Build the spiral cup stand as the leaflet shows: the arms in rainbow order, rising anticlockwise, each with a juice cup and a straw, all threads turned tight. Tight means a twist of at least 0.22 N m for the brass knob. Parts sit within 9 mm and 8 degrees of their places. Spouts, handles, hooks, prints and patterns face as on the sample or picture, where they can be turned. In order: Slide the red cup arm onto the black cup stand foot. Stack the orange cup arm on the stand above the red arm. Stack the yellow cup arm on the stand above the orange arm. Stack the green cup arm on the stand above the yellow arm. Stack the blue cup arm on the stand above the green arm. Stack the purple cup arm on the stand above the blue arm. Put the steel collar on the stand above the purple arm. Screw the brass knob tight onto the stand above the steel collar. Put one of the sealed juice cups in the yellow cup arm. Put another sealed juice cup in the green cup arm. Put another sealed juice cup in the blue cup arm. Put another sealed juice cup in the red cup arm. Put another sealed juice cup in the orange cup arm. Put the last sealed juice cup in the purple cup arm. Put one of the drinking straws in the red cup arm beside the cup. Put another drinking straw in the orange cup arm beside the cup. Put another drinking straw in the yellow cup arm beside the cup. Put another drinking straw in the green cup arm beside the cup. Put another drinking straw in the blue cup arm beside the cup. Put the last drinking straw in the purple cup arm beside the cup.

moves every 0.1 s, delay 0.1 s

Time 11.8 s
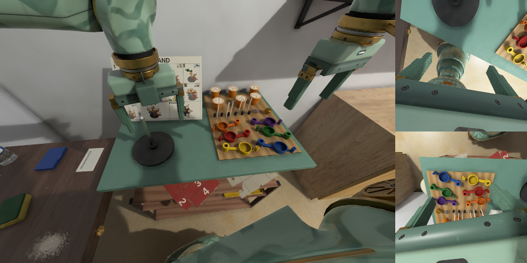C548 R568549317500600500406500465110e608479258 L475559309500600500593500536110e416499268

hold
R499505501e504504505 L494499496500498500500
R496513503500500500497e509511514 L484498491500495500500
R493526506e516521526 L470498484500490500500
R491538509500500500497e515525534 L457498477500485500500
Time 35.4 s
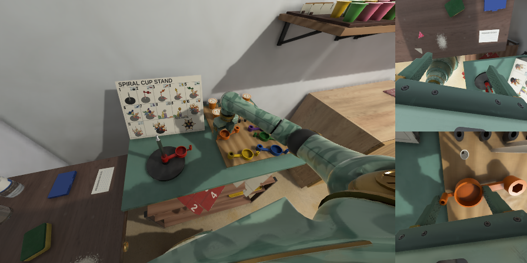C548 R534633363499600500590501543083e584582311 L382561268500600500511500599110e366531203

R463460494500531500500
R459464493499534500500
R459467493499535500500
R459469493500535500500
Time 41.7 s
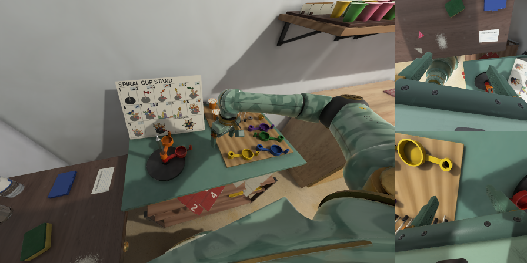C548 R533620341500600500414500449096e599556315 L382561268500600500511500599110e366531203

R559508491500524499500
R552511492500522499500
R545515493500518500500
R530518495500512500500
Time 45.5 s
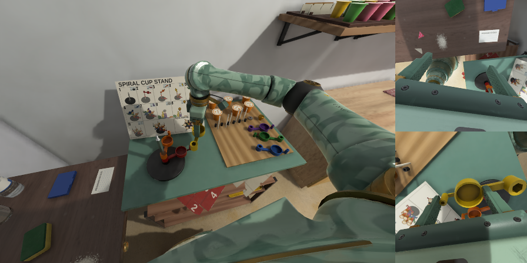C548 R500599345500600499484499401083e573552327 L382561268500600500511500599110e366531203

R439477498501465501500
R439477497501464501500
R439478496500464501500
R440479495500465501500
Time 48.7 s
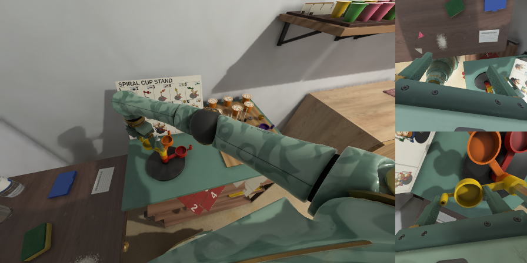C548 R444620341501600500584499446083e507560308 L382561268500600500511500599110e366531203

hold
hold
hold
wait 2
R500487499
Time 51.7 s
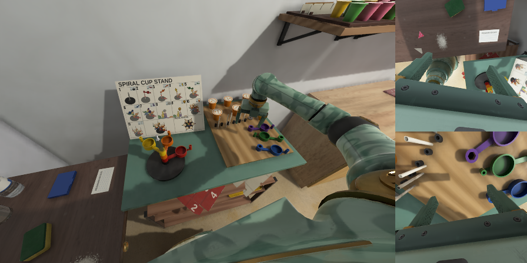C548 R568619367499600500596501473099e606566306 L382561268500600500511500599110e366531203

R549519493500497499500
R531522495
R515521498
R504514499
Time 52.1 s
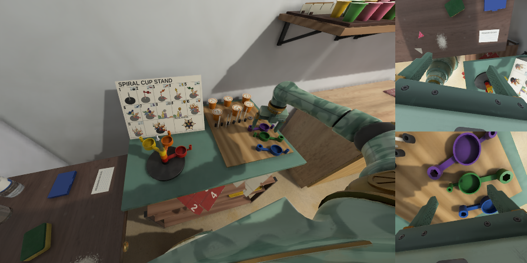C548 R588626365500600500597500477099e614564298 L382561268500600500511500599110e366531203

hold
hold
hold
R499507500
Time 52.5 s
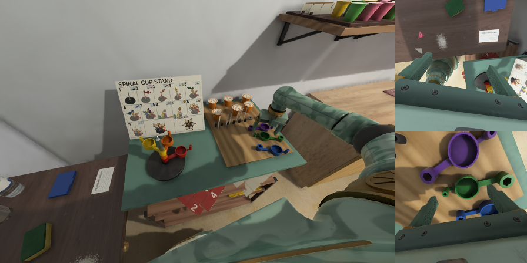C548 R589630365500600500597500477099e614565298 L382561268500600500511500599110e366531203

R499515501
R499519500
R500517500
R500510499
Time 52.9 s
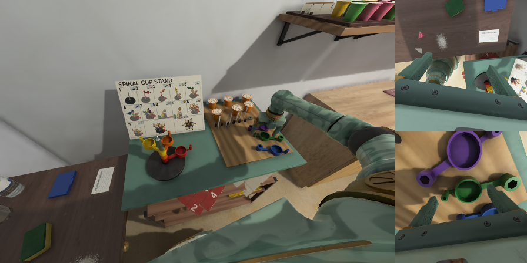C548 R589635365500600500597500477099e613568298 L382561268500600500511500599110e366531203

hold
hold
R500500500500500500480
hold
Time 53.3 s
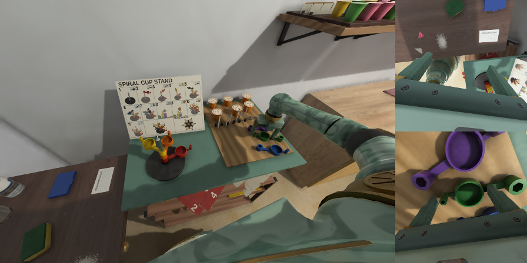C548 R589638365500600500597500477099e612569298 L382561268500600500511500599110e366531203

hold
R501499500500500500493
hold
hold
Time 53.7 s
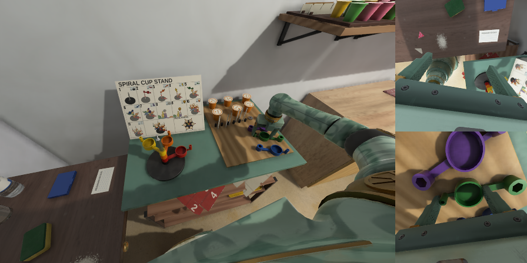C548 R589638365500600500597500477083e612569298 L382561268500600500511500599110e366531203

R500500500501500500504
hold
hold
hold
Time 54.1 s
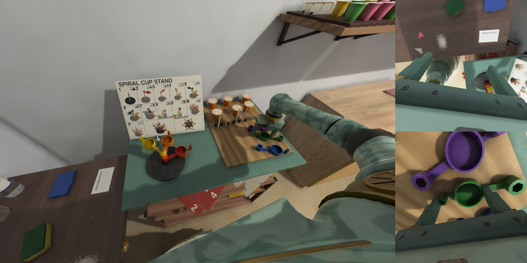C548 R589638365500600501597500477083e612569298 L382561268500600500511500599110e366531203

hold
R498489499
R495477497500499500500
R482468490500497500500
R467466483499495501500
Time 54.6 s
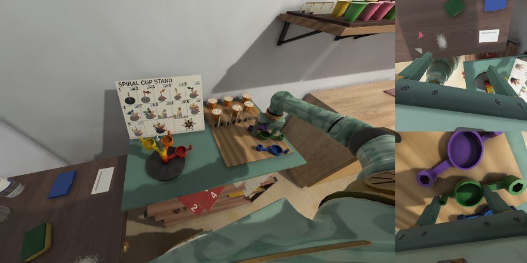C548 R588633365500600501597500478083e613567297 L382561268500600500511500599110e366531203

R455469478499494501500
R449473475499493500500
R445477474499492500500
R445479475499492501500
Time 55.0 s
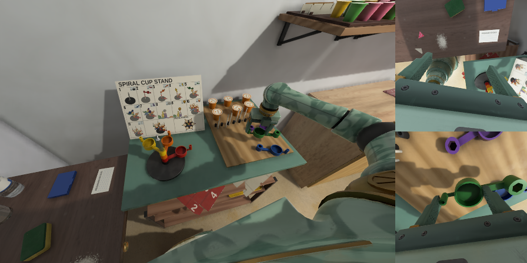C548 R571621356500600501599500486083e615563298 L382561268500600500511500599110e366531203

R445479476499492501500
R444479476500492500500
R444479477500492500500
R443479478499492500500
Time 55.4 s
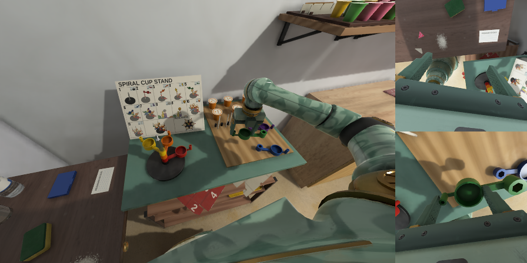C548 R549612346500600501600500497083e607565305 L382561268500600500511500599110e366531203

R444479479499492501500
R444480479500492501500
R444480479500492500500
R444479480500492500500
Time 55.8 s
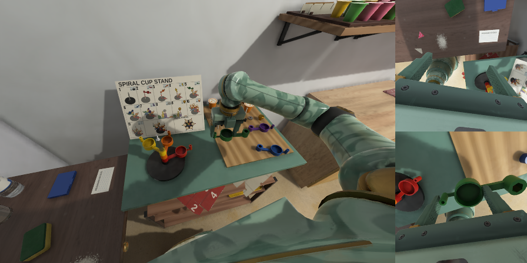C548 R525604338500600500600500509083e592564316 L382561268500600500511500599110e366531203

R444479481500493500500e448490521
R444479482500493501500
R444479483500492501500
R444479484500492501500
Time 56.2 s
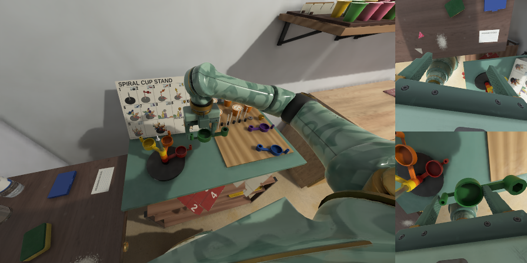C548 R501595330500600500598500520083e571559326 L382561268500600500511500599110e366531203

R443480484500492500500
R443480485500492500500e441486498
R443480486500493501500
R443480487500493501500
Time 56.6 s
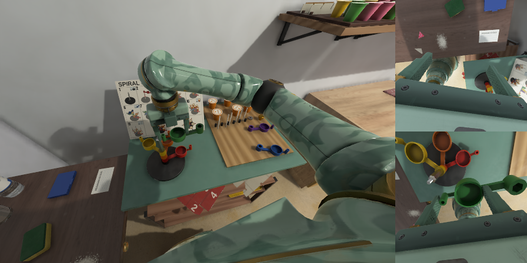C548 R477587324501600500595499531083e546552328 L382561268500600500511500599110e366531203

R445483488500493501500
R447488489500493501500
R452497491500493501500
R460506493500494501500
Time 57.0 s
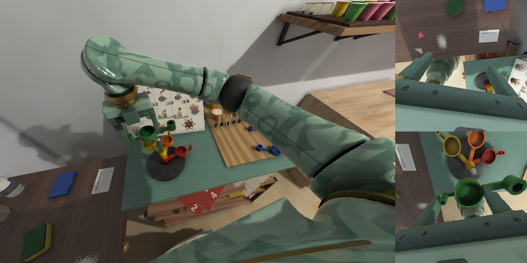C548 R454580319501600500591499541083e523546322 L382561268500600500511500599110e366531203

R475515496
R489519499501499502500e494512494
R498514501
hold
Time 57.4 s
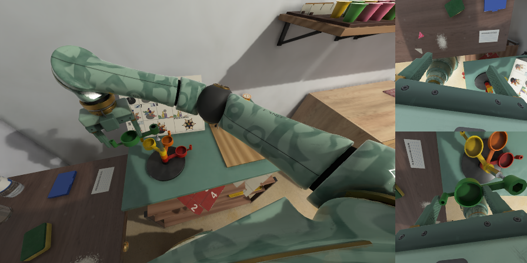C548 R443584317501600500589500546083e512549315 L382561268500600500511500599110e366531203

hold
hold
R500509500
R501518500
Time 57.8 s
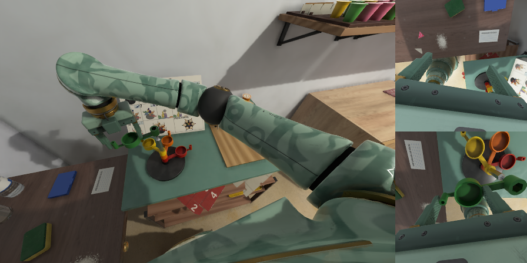C548 R442586317500600500589500546083e512549315 L382561268500600500511500599110e366531203

R501520500499500499500
R501517500
R500514500
R500514499
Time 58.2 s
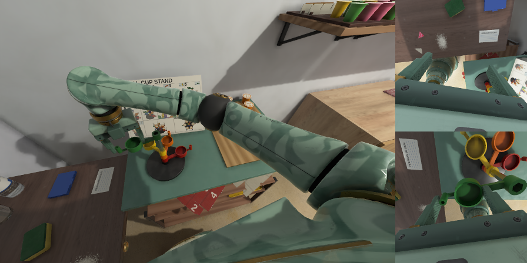C548 R442594317501600499589500546083e512554314 L382561268500600500511500599110e366531203

R500522500
R500531500500500501500
R500533500
R501527500
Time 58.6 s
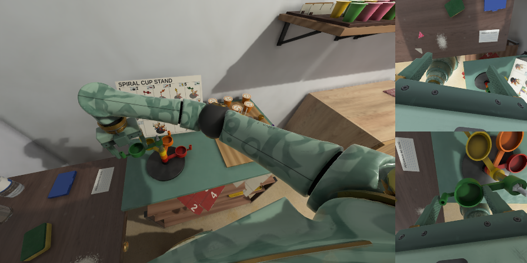C548 R442603317500600499589500546083e513561312 L382561268500600500511500599110e366531203

R501520500
R500514500
R500507499
hold
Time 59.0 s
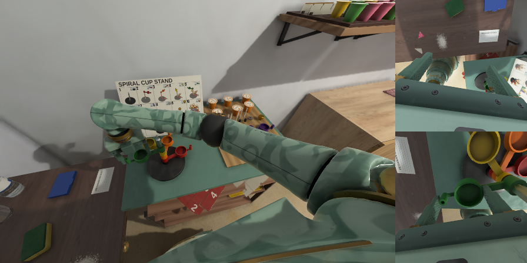C548 R442613317500600499589500546083e514567310 L382561268500600500511500599110e366531203

hold
R500500500500500500513
hold
hold
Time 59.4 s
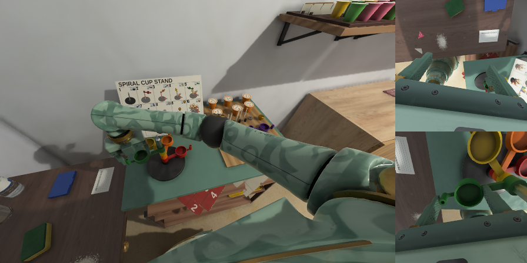C548 R442613317500600499589500546083e513567310 L382561268500600500511500599110e366531203

hold
R501499500
hold
hold
hold
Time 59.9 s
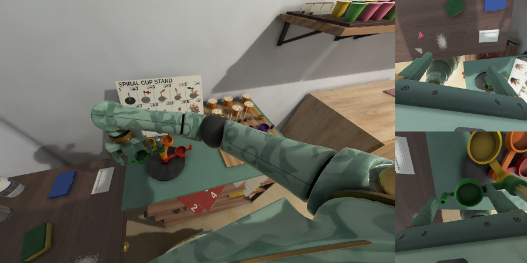C548 R442613317500600499589500546096e514567310 L382561268500600500511500599110e366531203

R501488499
R504476497500501500500
R520473489500503500500
R539478479500504500500
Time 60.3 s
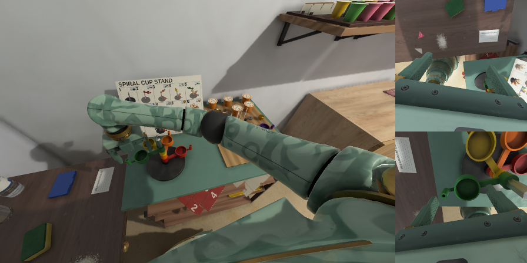C548 R444607316500600500589500545096e514564312 L382561268500600500511500599110e366531203

R554487476499505500500
R561494479499506499500
R564501486499508499500e556501519
R565504495499508499500e559503514
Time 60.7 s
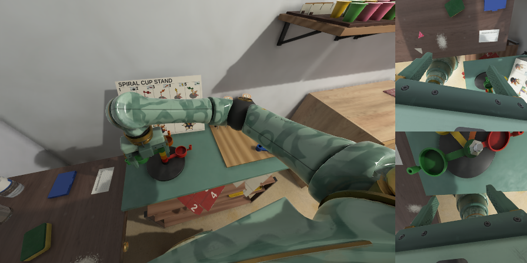C548 R466602308499600501593501538096e532562322 L382561268500600500511500599110e366531203

R564505508499508499500e563503509
R562505520499508499503e564502503
R556505531499508499500e561502498
R551505540499507499500e555502494
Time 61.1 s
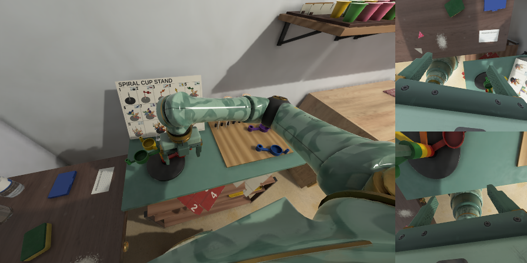C548 R491604312499600500596501526099e558564326 L382561268500600500511500599110e366531203

R543505546500507499500e545503491
R536505547500506499500
R526504538500504499500
R517503527500503499500
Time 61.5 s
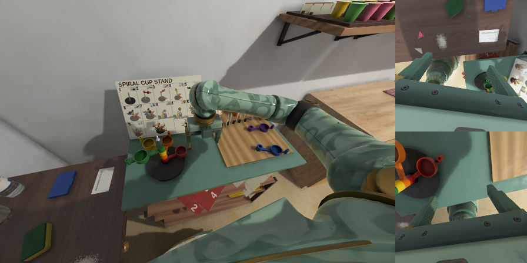C548 R508606331499600499598501517099e577565322 L382561268500600500511500599110e366531203

R508502514
hold
hold
hold
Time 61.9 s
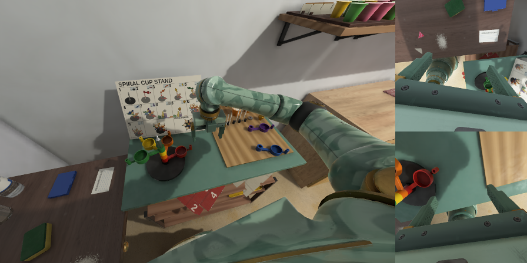C548 R511607336500600499599500516099e581565321 L382561268500600500511500599110e366531203

hold
hold
B494495500
B485488500
B475480499
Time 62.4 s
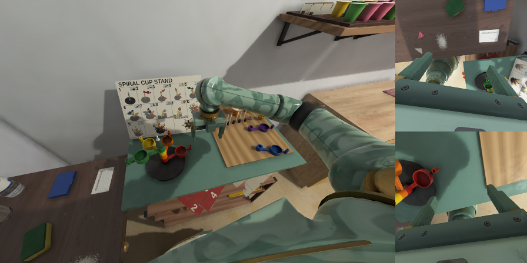C548 R512607335500600499599500516099e581565321 L382561268500600500511500599110e367531202

B469474499
R502499499 B466472499
B468473499
B474479499
